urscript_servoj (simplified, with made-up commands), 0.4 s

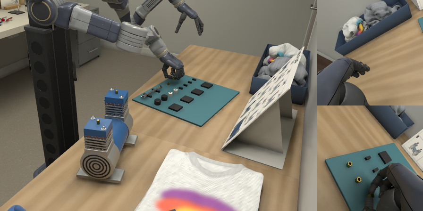R joints -17 75 -103 78 38 -72 92, 406 193 817, 0 0 -100, 95 32 0, 0, tips 18 35 106, 19 56 108, 7 44 63, -10 42 57, -22 41 52. L joints 92 47 -51 116 50 -99 5, 374 448 974, 0 0 -100, -97 -26 0, 96, tips 15 12 123, 21 -106 124, 4 -106 125, -13 -107 122, -28 -104 102. Torso joints 552. Base. Camera 857 -1070 1425, -33 81 -49, 91 40 5
right: servoj([-0.2975, 1.3071, -1.7937, 1.3682, 0.6689, -1.2576, 1.5987])
right: rq_move(254)
right: set_thumb([0.018, 0.035, 0.106])
right: set_index([0.019, 0.056, 0.108])
right: set_middle([0.007, 0.044, 0.063])
right: set_ring([-0.010, 0.042, 0.057])
right: set_little([-0.022, 0.041, 0.052])
left: servoj([1.6122, 0.8268, -0.8862, 2.0241, 0.8739, -1.7211, 0.0927])
left: rq_move(0)
left: set_thumb([0.015, 0.012, 0.123])
left: set_index([0.021, -0.106, 0.124])
left: set_middle([0.004, -0.106, 0.125])
left: set_ring([-0.013, -0.107, 0.122])
left: set_little([-0.028, -0.104, 0.102])
set_torso([0.552])
set_base([0.000, 0.000, 0.0000])

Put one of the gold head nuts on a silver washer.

right: servoj([-0.2942, 1.3276, -1.7684, 1.3841, 0.6899, -1.2886, 1.5864])
right: set_thumb([0.019, 0.039, 0.104])
right: set_index([0.020, 0.050, 0.105])
right: set_ring([-0.011, 0.042, 0.056])
right: set_little([-0.022, 0.042, 0.051])
set_base([0.000, 0.000, -0.0001])
